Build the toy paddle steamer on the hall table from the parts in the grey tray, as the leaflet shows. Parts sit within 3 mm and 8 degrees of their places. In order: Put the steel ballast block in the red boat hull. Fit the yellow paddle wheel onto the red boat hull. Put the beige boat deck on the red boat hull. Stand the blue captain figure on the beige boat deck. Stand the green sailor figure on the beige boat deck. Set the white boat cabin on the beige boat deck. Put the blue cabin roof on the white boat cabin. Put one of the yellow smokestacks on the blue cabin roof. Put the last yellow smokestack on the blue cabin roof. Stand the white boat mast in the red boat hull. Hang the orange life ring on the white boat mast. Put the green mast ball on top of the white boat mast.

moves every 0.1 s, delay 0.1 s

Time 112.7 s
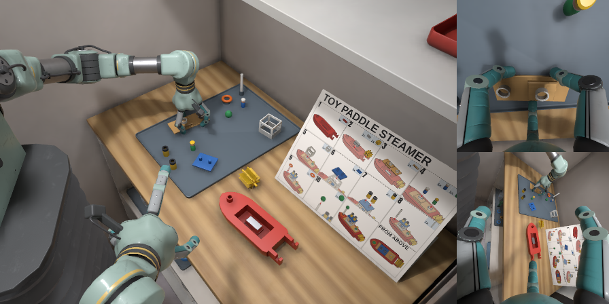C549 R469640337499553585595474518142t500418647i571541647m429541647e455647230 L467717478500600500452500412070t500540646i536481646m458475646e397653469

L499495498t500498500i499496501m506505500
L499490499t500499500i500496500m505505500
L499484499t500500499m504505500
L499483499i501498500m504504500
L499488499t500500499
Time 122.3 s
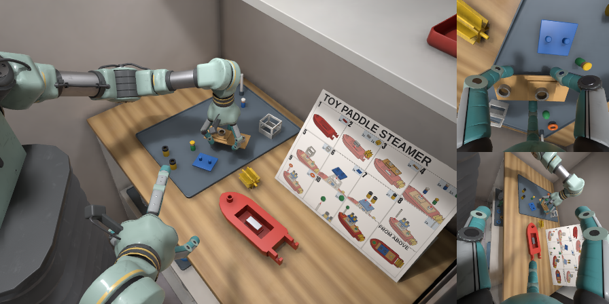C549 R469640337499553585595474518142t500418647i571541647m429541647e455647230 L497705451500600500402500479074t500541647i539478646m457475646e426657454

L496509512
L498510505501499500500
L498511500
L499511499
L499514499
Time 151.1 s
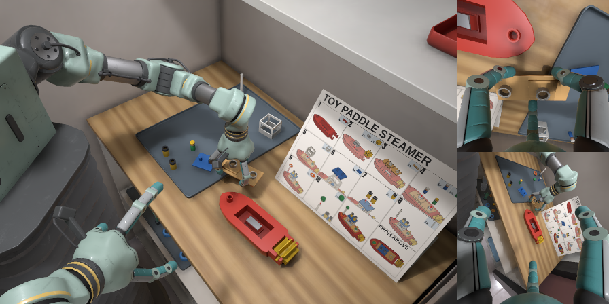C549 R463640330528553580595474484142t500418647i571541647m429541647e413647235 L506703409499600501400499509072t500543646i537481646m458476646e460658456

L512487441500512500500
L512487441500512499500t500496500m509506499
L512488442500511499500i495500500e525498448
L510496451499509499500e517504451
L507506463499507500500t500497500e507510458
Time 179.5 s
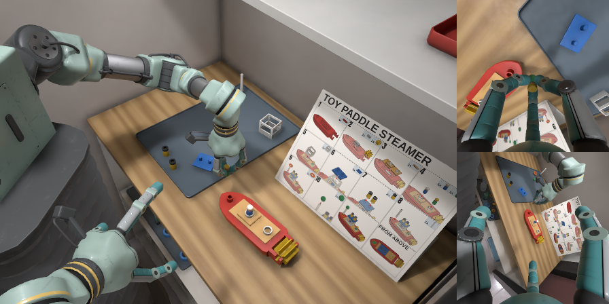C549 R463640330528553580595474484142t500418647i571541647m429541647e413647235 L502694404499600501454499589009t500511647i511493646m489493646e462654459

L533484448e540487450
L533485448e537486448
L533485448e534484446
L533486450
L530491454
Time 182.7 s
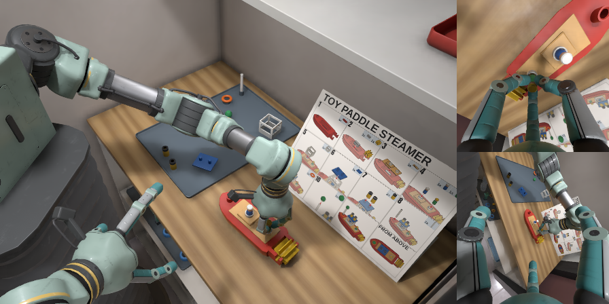C549 R463640329528553580595474484142t500418647i571541647m429541647e413647235 L525703370498600501454498589009t500511647i511493646m489493646e477655419

L498504500
L498502500
hold
L499500501
L499499501
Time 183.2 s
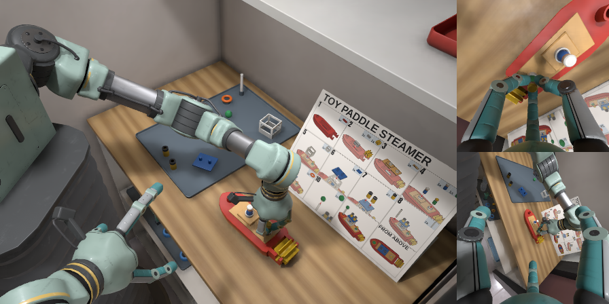C549 R463640329528553580595474484142t500418647i571541647m429541647e413647235 L524705370498600501454498589009t500511647i511493646m489493646e476656419

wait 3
L499499501t500487493i485509491m515509491
Li484509490m516510490
Lt500496498i495503497m505503497
Lt500502500i501499500m499499500
Lt500503500i503499500m497498500
Lt500504500i503498500m497498500
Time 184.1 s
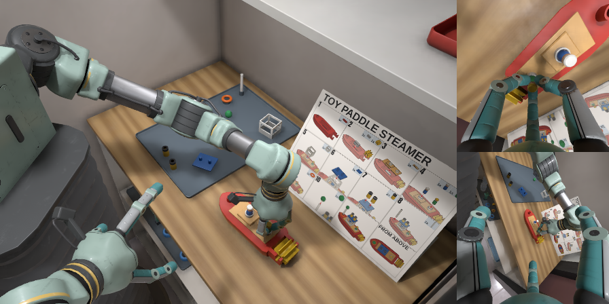C549 R463640329528553580595474484142t500418647i571541647m429541647e413647235 L525705370498600501454498589010t500512647i511493647m488493646e476656419

Lt500504500i504498500m496498500
L498499500t500506500i504497500
Li503498500
Li502499500
hold
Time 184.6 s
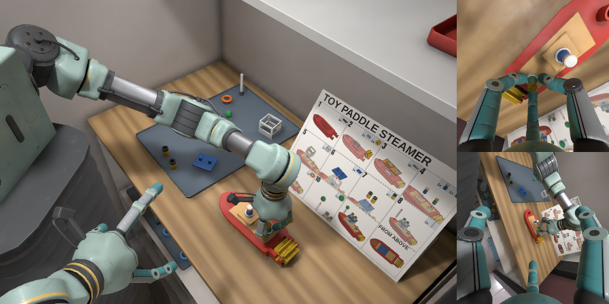C549 R463640329528553580595474484142t500418647i571541647m429541647e413647235 L524705370498600501454498589022t500519647i516490646m484491646e476656419

L499498501
hold
Lm499500500
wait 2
L499496501
L499491501
L499480501
L499470504499499499500t500504500i504498500m496497500
L500468515498495499500t500513500i511494500m489493500
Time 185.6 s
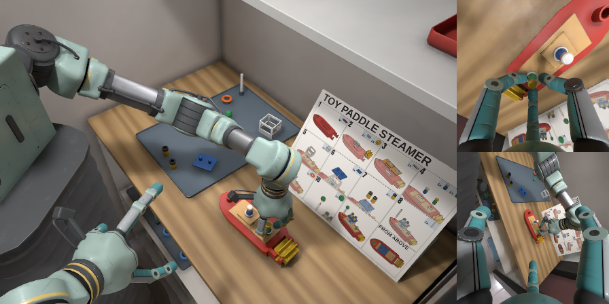C549 R463640329528553580595474484142t500418647i571541647m429541647e413647235 L525702370498600501454498589023t500520647i517490646m483491646e477655419

L501474528496490499500t500521500i518490500m482489500
L501484542494484499500t500520500i518490500m482490500e494497538
L502490552492481499500e487502545
L502495558491479499500i507496500e482505547
L503496559491479499500
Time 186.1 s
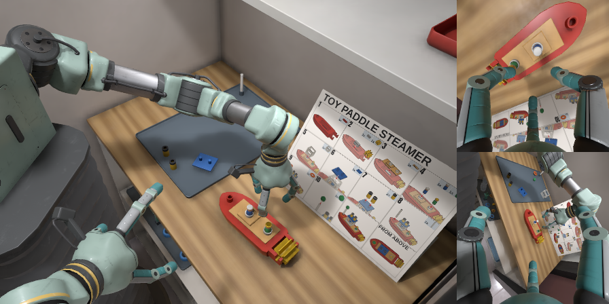C549 R463640329528553580595474484142t500418647i571541647m429541647e413647235 L526693384501600493438506578068t500543647i536479647m464479647e476651433

L503497558491479499500m499499500
L503496558491479498500
L503496558491479498500e476501539
L503496558491478498500e475501536
L502497557491478499500e475500533
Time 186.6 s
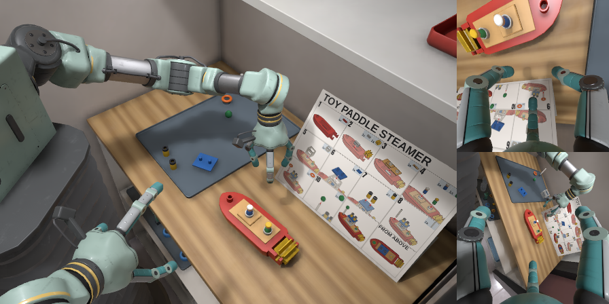C549 R463640330528553580595474484142t500418647i571541647m429541647e413647235 L528692409507598481417516553071t500544647i538478647m462478646e466652454

L502497558491478499500e476498531
L502496558491479498500
L503496557491479498500
L503496557492479498500
L502496556492479499500
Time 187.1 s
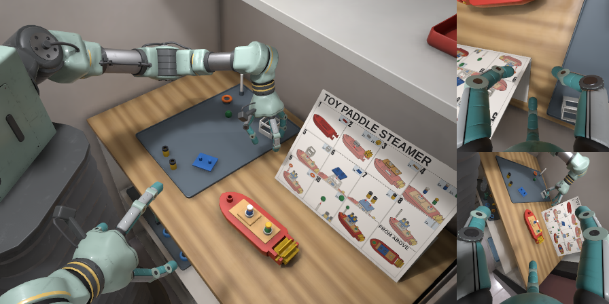C549 R463640330528553580595474484142t500418647i571541647m429541647e413647235 L531691437518594470404524517071t500544647i538478647m462478646e453650471

L502496556491479498500e481495518
L502496556491479498500e483496515
L502497557491478498500e485496513
L502497555492479498500e489495511
L502502549493481499500e492497507
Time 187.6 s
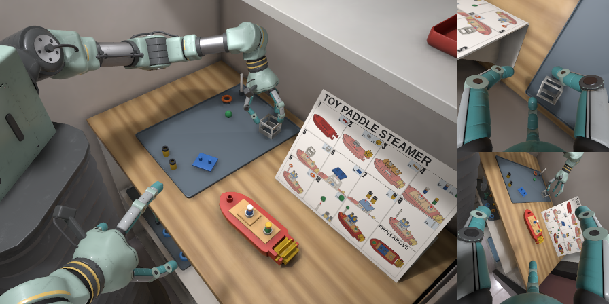C549 R463640330528553580595474484142t500418647i571541647m429541647e413647235 L533690459529589466404525486071t500544647i538478647m462478646e446648478

L502508539494484499500e496501502
L502519524e500508495
L502526510498495499500
L501523500
L501514497
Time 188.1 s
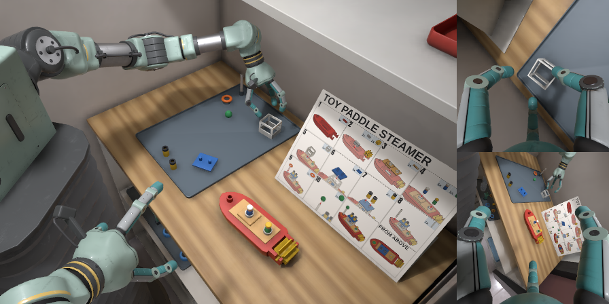C549 R463640330528553580595474484142t500418647i571541647m429541647e413647235 L535697472536586465409525467071t500544647i538478647m462478646e444649479

L500505498
hold
L499499499
hold
hold
hold
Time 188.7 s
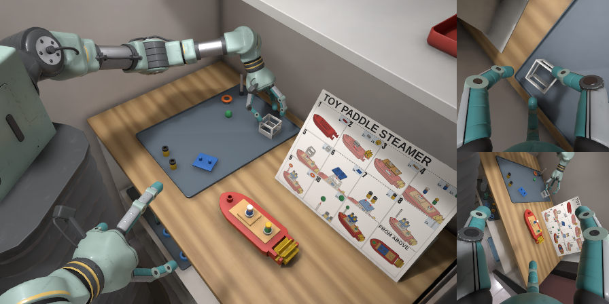C549 R463640330528553580595474484142t500418647i571541647m429541647e413647235 L535700471536586465409525467071t500544647i538478647m462478646e445651478

hold
hold
hold
L498498498
L498498497
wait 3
L501502495
L503505492
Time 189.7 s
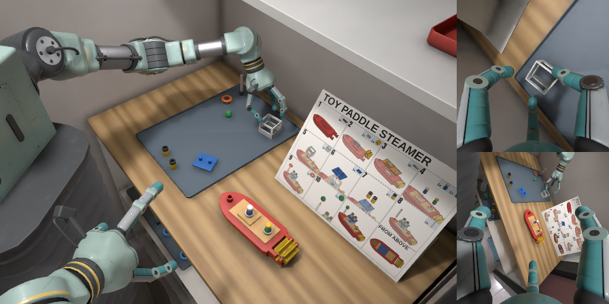C549 R463640330528553580595474484142t500418647i571541647m429541647e413647235 L535700471536586465409525467071t500544647i538478647m462478646e444651478

L505510490
L505512491501499500500
L504511493
L502507495t500496500i496502500m503502500
L500503499t500495500m504502500
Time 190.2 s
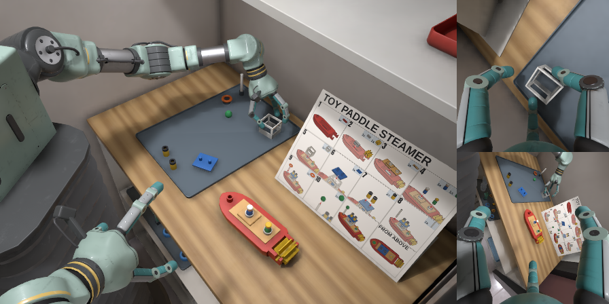C549 R463640330528553580595474484142t500418647i571541647m429541647e413647235 L538705467536587466409525467071t500544647i538478647m462478646e447654474

L498501500t500495500i496502500
L497500501t500495500i496502500m504502500
L496499501t500499500i498501500m501501500
Lt500495499i494504499m506504499
Lt500493498i491505498m509505498
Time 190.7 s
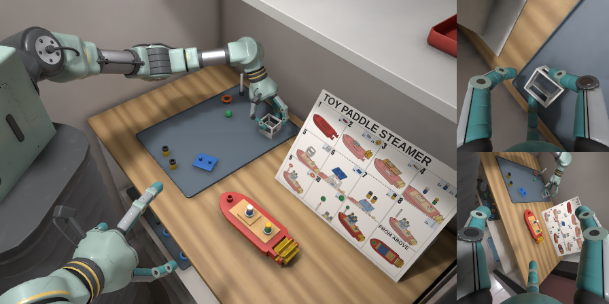C549 R463640330528553580595474484142t500418647i571541647m429541647e413647235 L537706468536587466409525467060t500537647i533481647m467481647e446654474

Lt500492498i491505498m509505498
Li493504498m508506498
Lt500493499m507507498
Lt500493499m506508498
hold
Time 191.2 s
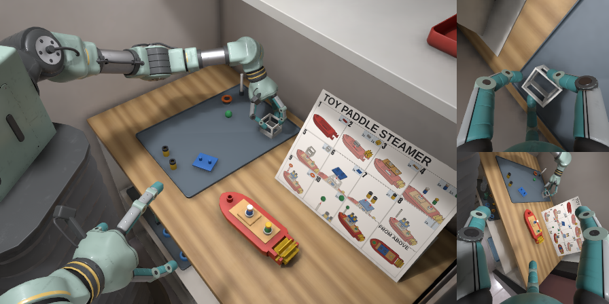C549 R463640330528553580595474484142t500418647i571541647m429541647e413647235 L537706468536587466409525467048t500535646i523487644m471480646e446654474

Lm506509498
L499496499
L499492499
L499486499
L498482499
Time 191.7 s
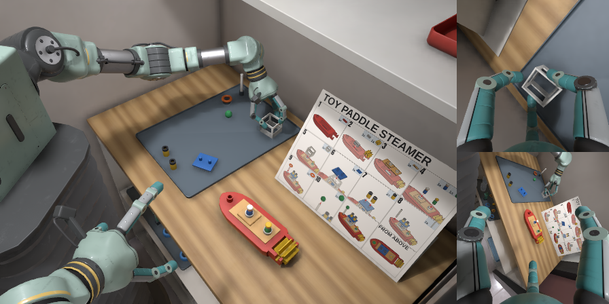C549 R463640330528553580595474484142t500418647i571541647m429541647e413647235 L537705468536587466409525466048t500534646i523487644m471481646e446654474

L498485499
hold
Lm506510498
hold
hold
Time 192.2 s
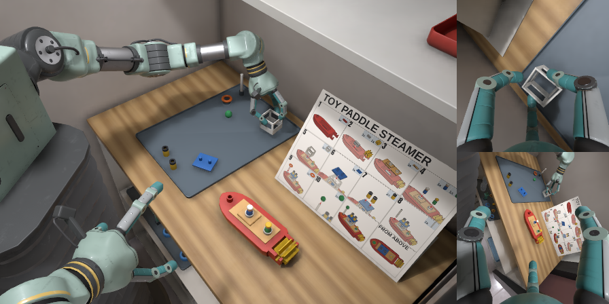C549 R463640330528553580595474484142t500418647i571541647m429541647e413647235 L537701468536587466409525467048t500535647i523487644m470481646e446652476

L497496493
L495494484
L491490468500501500500
L488487455
L486484444499501501500e493507499
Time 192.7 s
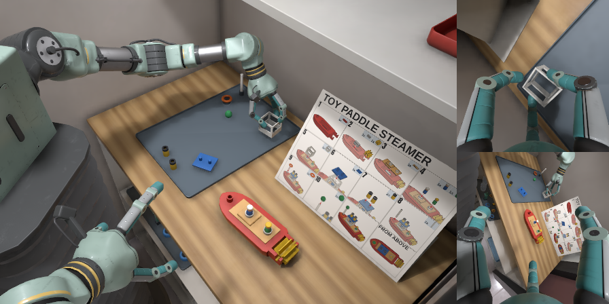C549 R463640330528553580595474484142t500418647i571541647m429541647e413647235 L536700461536587466409525467048t500535647i523487644m470481646e444653477

L484483440e496507497
L484482438
L484482437
L484482437500501501500
L484482437e513505487
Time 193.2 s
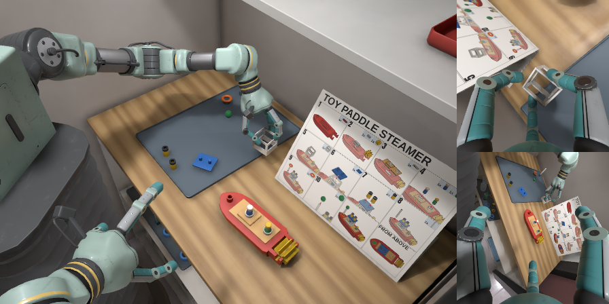C549 R463640330528553580595474484142t500418647i571541647m429541647e413647235 L529693435535587465409524467048t500535647i523487644m470481646e442655477

L484482438499502501500e516507484
L484482437e519508480
L484483438e522506478
L484483437e525505475
L484482438500501501500e527504471
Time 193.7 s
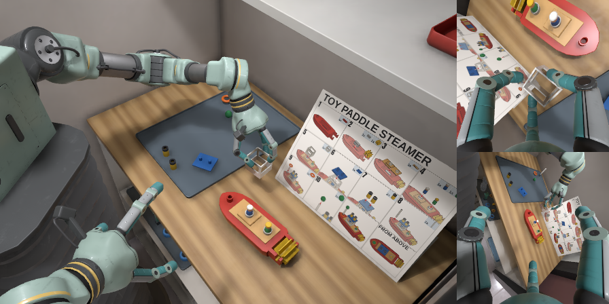C549 R463640330528553580595474484142t500418647i571541647m429541647e413647235 L522685406534587464408523469048t500535647i523487644m470481646e450657468

L485483439
L486487443
L487494449499501500500
L490507463m506510497
L493519476
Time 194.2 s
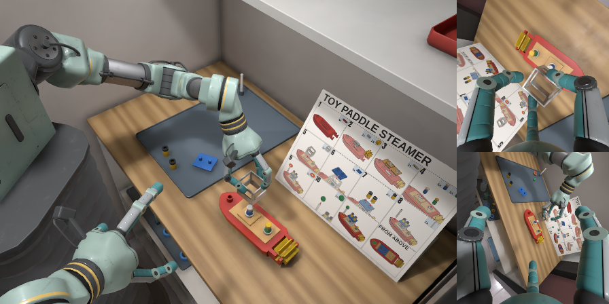C549 R463640330528553580595474484142t500418647i571541647m429541647e413647235 L516681384533587464407522470048t500535647i523487644m470481646e459658458

L496529489e490523485
L497532496e487523488
L498525500
L499516501500500500500
L499506500
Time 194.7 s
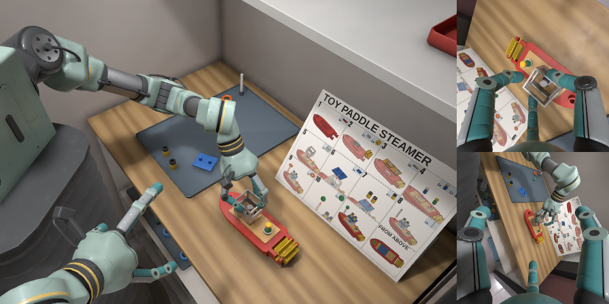C549 R463640330528553580595474484142t500418647i571541647m429541647e413647235 L515693379532587463407522470048t500535647i523487644m469482646e455667452

L499502500
hold
L499499500
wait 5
L499499501
hold
hold
hold
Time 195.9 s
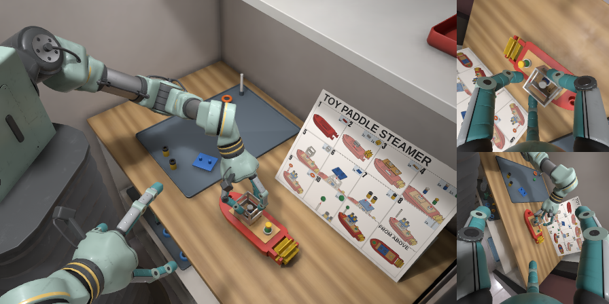C549 R463640330528553580595474484142t500418647i571541647m429541647e413647235 L515694379532587463407522470048t500535647i523487644m469482646e454668452

L500500501500501499500
L500501500501502499500
L500503500501503498500
L500504500
L500504500500502499500
L499503500
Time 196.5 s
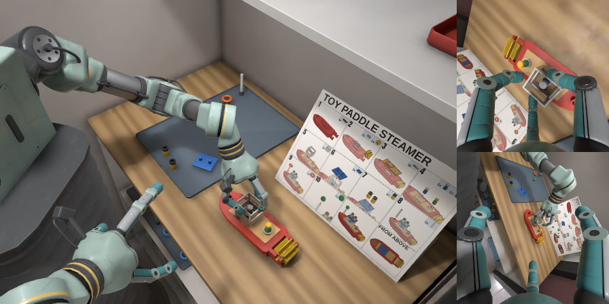C549 R463640330528553580595474484142t500418647i571541647m429541647e413647235 L516696379533587463407524473048t500535647i523487644m469482646e453668452

L499502500
hold
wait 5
L499498500t500496499m503504499
L500498499t500500499m501500500
Lt500502500i501499500m499499500
